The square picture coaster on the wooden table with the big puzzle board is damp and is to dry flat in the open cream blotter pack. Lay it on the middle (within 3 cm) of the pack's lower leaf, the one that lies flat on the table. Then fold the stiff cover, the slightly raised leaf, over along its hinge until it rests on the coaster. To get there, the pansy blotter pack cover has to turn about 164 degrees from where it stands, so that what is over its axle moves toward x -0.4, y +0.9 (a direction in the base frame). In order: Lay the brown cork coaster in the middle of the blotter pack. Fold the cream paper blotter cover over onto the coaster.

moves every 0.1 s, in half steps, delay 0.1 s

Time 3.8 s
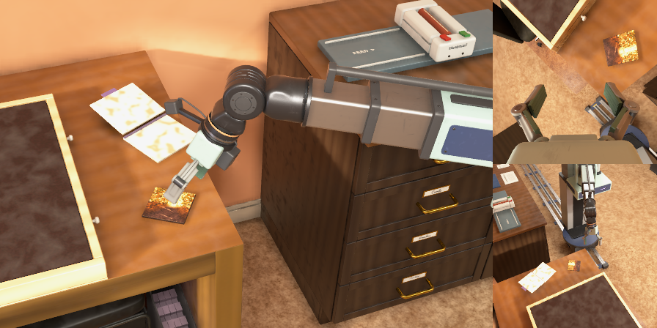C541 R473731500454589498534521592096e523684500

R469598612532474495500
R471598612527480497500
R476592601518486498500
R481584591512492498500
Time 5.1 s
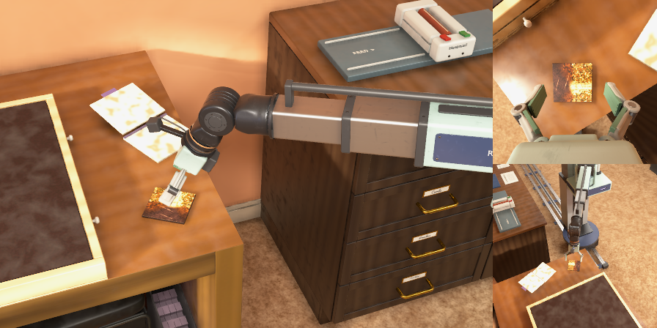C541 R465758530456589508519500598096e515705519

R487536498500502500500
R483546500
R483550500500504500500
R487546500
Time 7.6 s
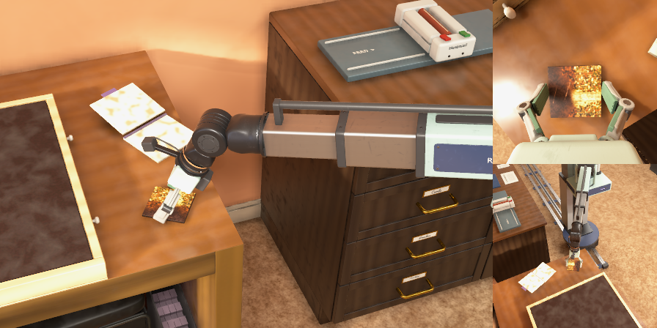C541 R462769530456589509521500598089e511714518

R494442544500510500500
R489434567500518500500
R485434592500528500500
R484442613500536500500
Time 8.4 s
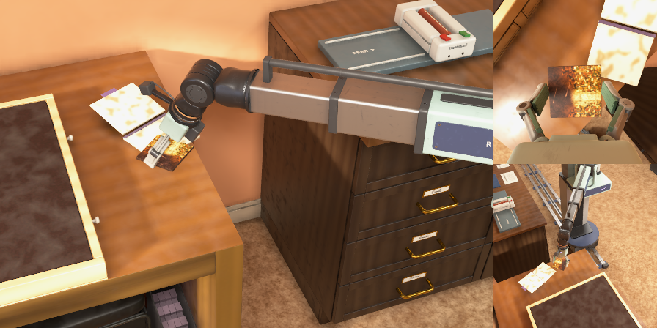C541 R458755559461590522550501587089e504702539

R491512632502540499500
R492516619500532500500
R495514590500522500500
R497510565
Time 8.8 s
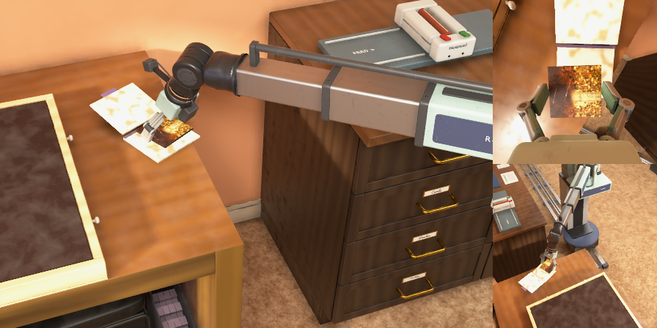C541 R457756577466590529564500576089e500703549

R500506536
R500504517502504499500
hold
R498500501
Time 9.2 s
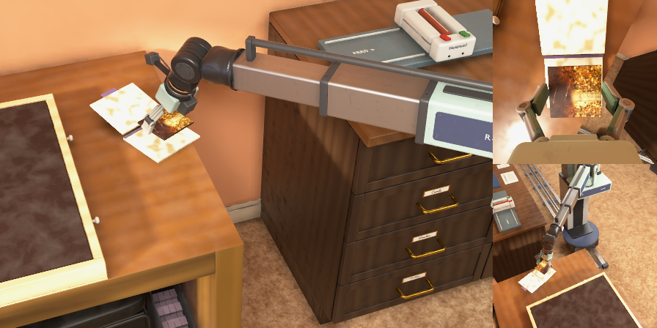C541 R457758584467590530568500574089e498705556

hold
hold
R500508500
R499520498
R499536498499500503500
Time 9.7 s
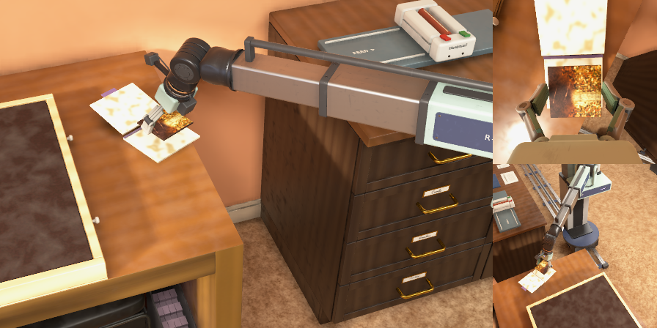C541 R457758584468590531568499573089e498705556

R499548496499502503500
R499550498
R499544498
R499530498
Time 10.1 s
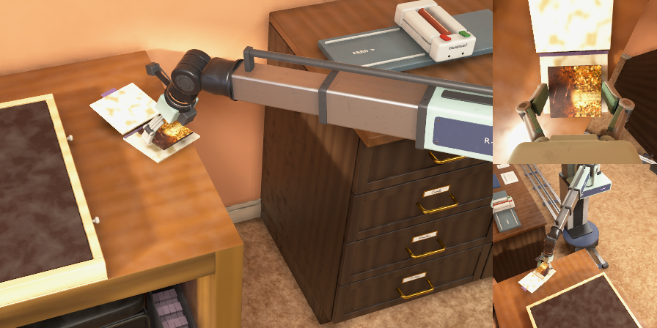C541 R456766583467589531569501573089e498712555

R500520500
R500512500
R500506500500500500510
hold
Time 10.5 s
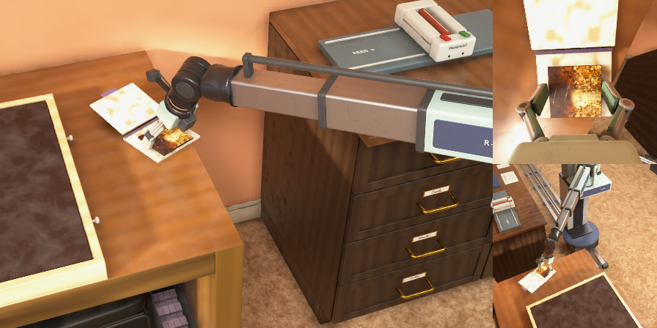C541 R456768583467589531569501573089e498714555

hold
hold
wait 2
R500494500
R501486502
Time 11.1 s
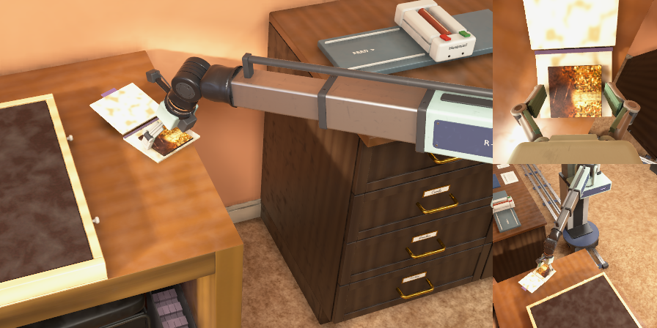C541 R456768583467589531569501573096e498714555

R498472507496498501500
R497460516492498503477
R491448535482494508500
R487440555469492515460
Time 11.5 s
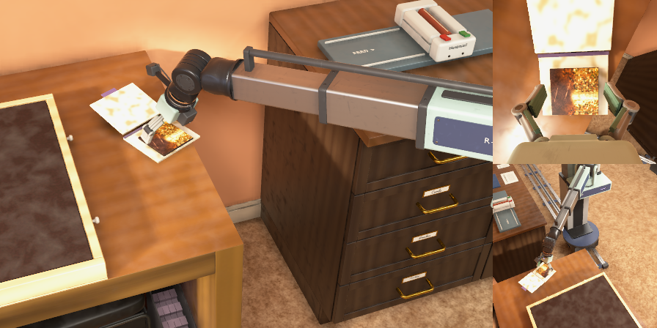C541 R456763585465590527568504573080e498709559

R482438576453486523469
R480440589441482531476
R476448601433480540500
R473456607429478546500
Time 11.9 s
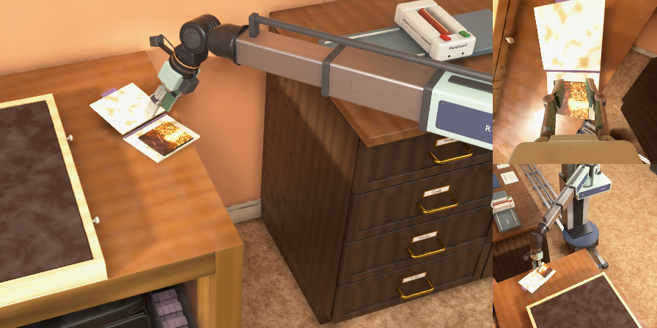C541 R453754598452588498559534573032e501702585

R473470611428478550500
R473482611430480554500
R476492608436482554500
R479500600445486549500
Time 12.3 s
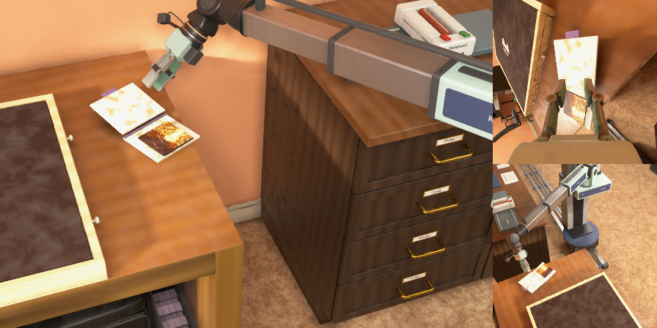C541 R449750615433564463537572558032e505711619

R486506581460490537500
R489506559473494526500
R495506534
R497502516492498507500
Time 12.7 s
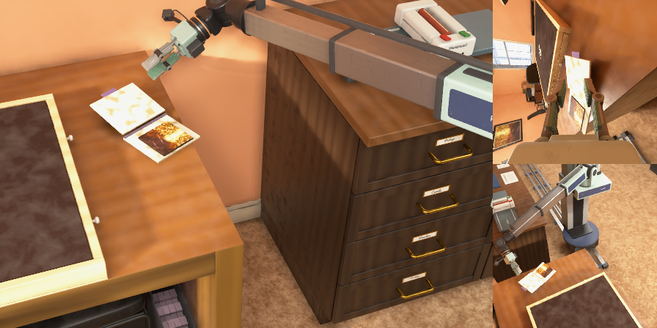C541 R447751625426544449521587545032e506722637

hold
hold
hold
R495510498
R490522495
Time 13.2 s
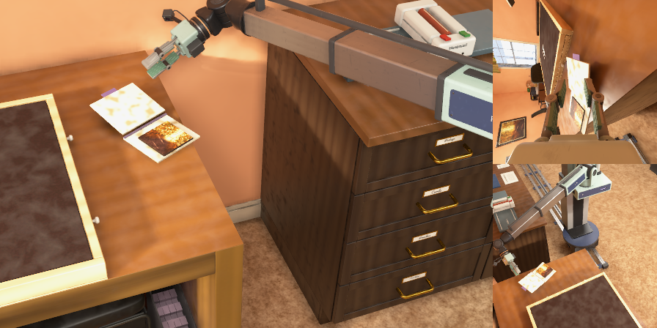C541 R446751626425542448520588543032e506723638

R480542490
R472554486
R466556482
R463548479
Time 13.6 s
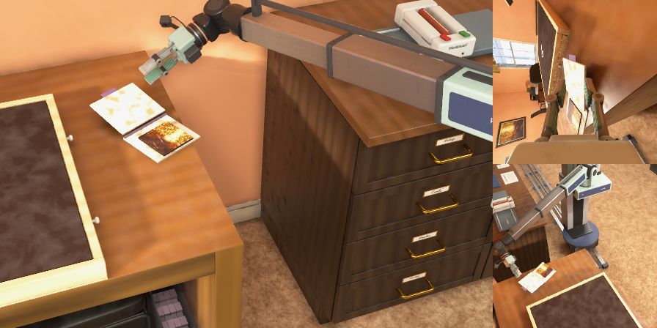C541 R444756625426542448520588543032e504728637

R462530477
R464516476503500501500
R474500479506498504500
R487486481514494510500
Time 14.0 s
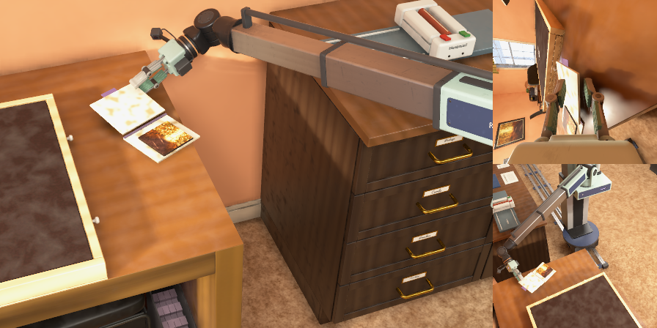C541 R437762621425542448519588544032e497733633

R501472485525486517500
R511460483536480524493
R521454480545474531500
R528450476550472536489
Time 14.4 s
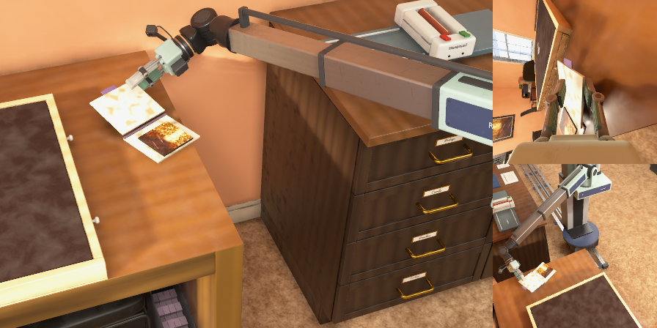C541 R437758619425542449508582556032e498729631

R533452472554468539500
R536456471556468540500
R540464467558468539500
R543470464558468539500
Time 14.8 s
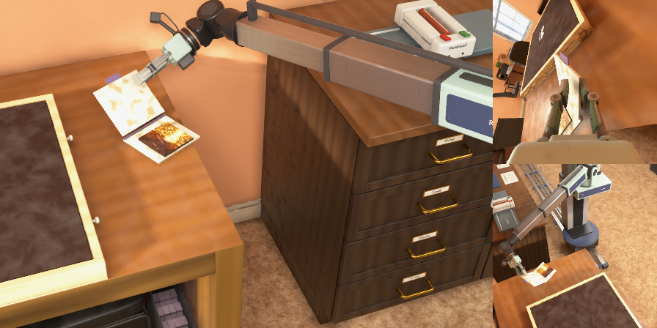C541 R442751614425542448481561577021e504722626

R544474462558468539500
R545480459559466541500
R547488458559466541500
R546494457560464541500
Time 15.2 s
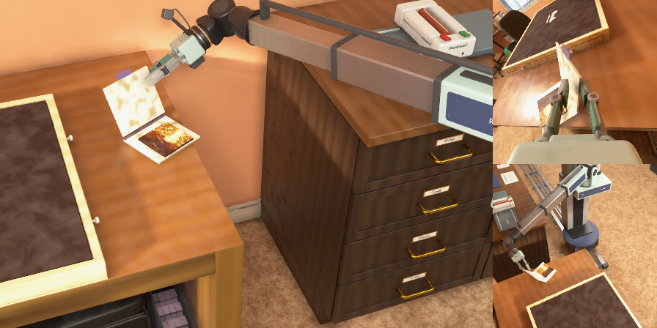C541 R449747609425542449460533586021e509719621

R545502459562464540500
R543508460566462539500
R538514464568462538500
R534516465567460536500
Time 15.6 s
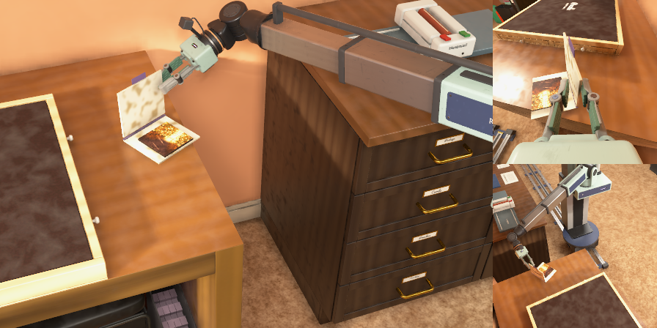C541 R457747602426544449438488578021e517718613

R529520469567460534500
R528524469564462531504
R529532469560464528500
R531538468555464525512
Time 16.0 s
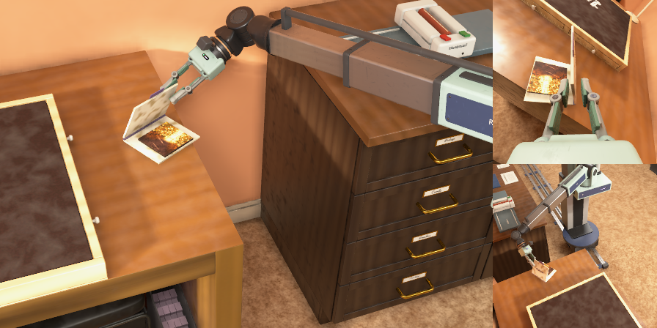C541 R461750597428549450430451552021e521719608

R530544471552466522500
R529546473547468520505
R528542482541474515500
R526536489534478514500
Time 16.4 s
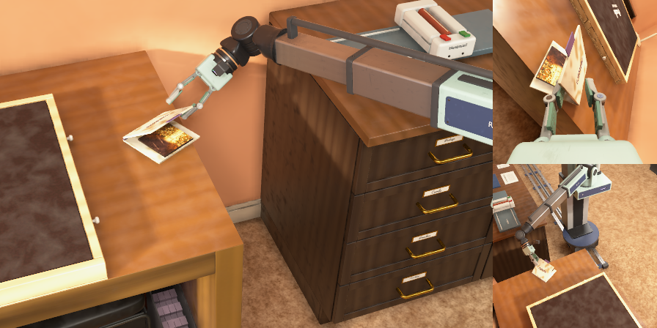C541 R466757592431554452431432523038e524722602

R527528499527482510500
R530522507520484508500
R534512514513490506500
R536506519508494504500
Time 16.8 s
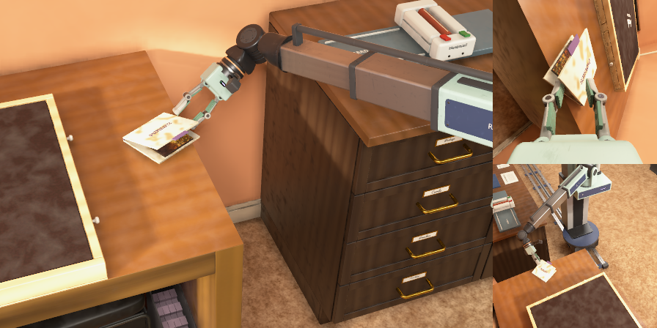C541 R470761591432557453433426507038e526724602

R532500521
R527498518
hold
hold
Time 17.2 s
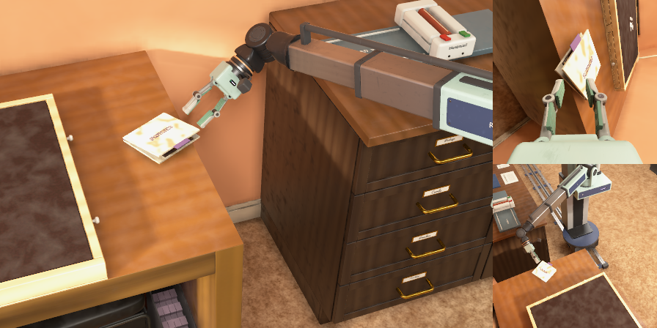C541 R476761595433557453434425502038e532724604

hold
hold
R503490503502500499500
R508478506503500497520
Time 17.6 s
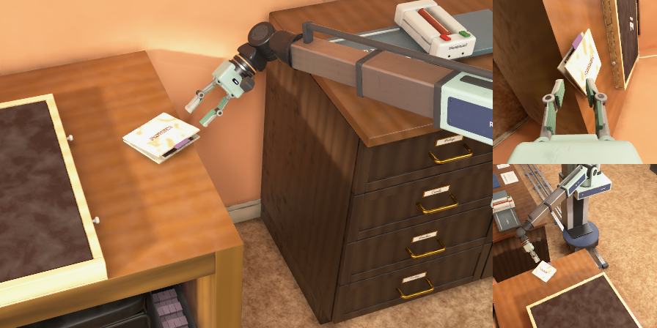C541 R476761595433557453434425502038e532724604

R517454513507500489500
R525434517512500481540
R531416523520500472537
R536412524524500466521
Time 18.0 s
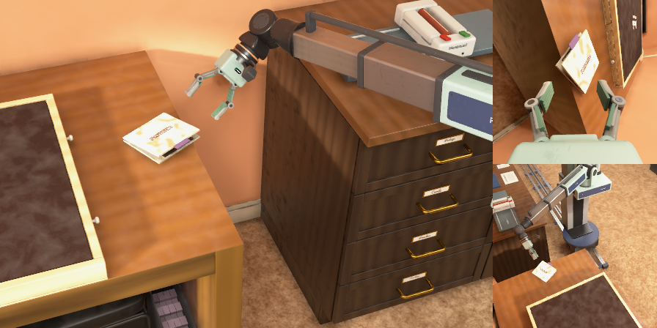C541 R480753597438565457428430498089e532712605

R531426521521500469500
R522444516517500475500
R513468508
R506484504506500492500
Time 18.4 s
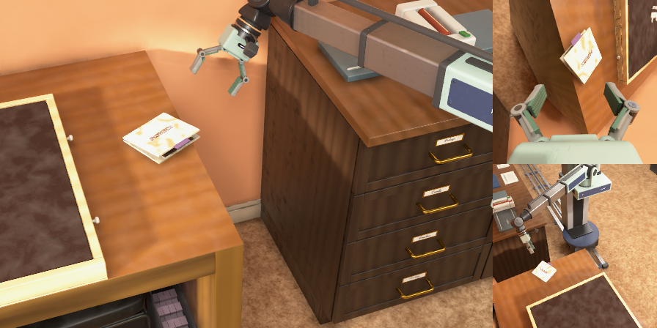C541 R484742600448578464419442491096e531697603

hold
R501498502
hold
hold
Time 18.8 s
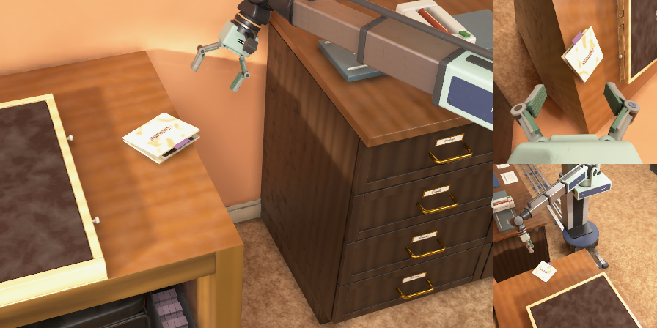C541 R484742600450579465418443491096e531696603

hold
hold
hold
hold
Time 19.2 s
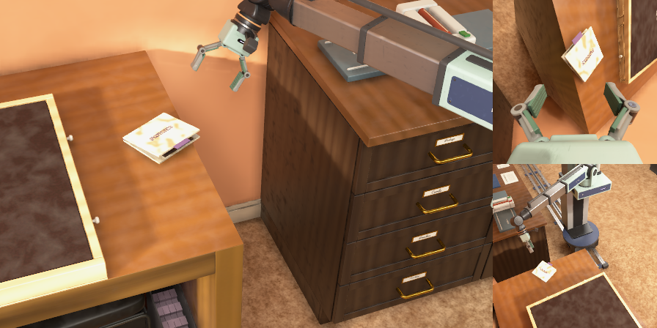C541 R484741601450579465418443491096e531696603

hold
hold
hold
hold
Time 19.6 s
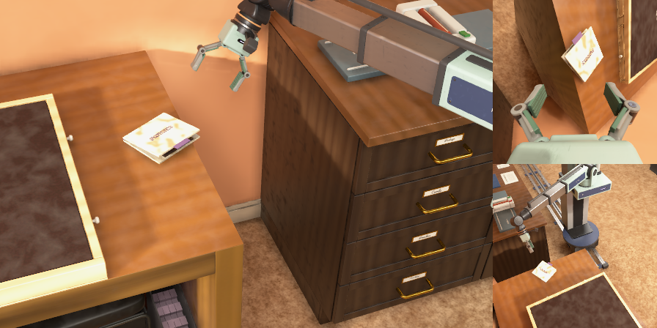C541 R484741601450579465418443491096e531696603

done
